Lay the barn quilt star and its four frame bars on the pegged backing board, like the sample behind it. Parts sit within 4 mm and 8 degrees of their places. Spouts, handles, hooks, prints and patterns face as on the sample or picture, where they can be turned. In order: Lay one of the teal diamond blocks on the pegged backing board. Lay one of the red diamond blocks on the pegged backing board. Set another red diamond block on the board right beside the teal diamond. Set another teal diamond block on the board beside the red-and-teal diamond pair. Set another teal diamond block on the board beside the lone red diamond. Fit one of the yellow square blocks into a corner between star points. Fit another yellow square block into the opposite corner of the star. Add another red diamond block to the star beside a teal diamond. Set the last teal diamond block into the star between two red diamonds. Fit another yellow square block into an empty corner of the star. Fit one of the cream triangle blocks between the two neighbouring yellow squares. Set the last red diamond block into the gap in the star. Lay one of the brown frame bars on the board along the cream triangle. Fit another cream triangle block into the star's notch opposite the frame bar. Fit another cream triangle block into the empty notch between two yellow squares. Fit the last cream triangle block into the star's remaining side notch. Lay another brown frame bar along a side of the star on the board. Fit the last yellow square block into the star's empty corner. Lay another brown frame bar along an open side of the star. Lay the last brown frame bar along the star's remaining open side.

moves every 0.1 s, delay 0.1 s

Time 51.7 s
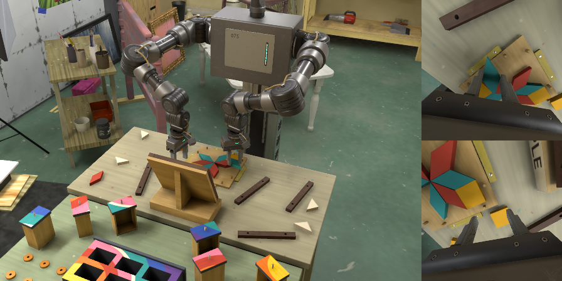C534 R467769618500600500451500413063e426667649 L524769617500600500405501470036e567674583

R477512502500489500500 L476506500500492501500
R490514501 L490507499
R499512500500498500500 L499506499
R501509499 L501504500
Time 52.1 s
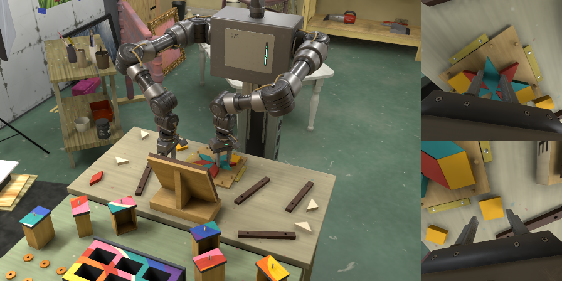C534 R461774619501600500460501408063e424669652 L518771617500600500407500463036e563676586

R501505500 L501502500
hold
hold
hold
